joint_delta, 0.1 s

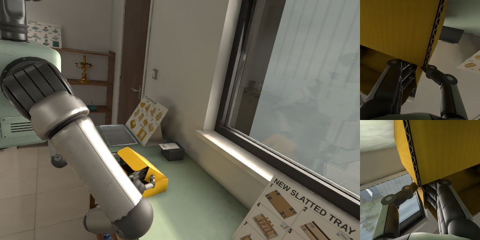R joints 32 38 -110 99 76 -11 -45, 498 -96 107, 94 35 1, -35 93 10, 0, tips 0 -13 143, 23 0 145, 0 2 146, -23 5 145. L joints 33 39 -113 98 78 -12 -43, 498 109 104, 94 -34 0, 34 93 -11, 0, tips 0 11 143, 23 -4 147, 0 -6 146, -23 -6 146. Torso joints 834. Base. Camera -19 -787 669, 65 69 -31, 75 -64 15

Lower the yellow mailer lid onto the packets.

R503501500500490493507500t500520490i500490494m500488493r500485494 L496504510505488503498501t500500500i500499500m500499500r500499500
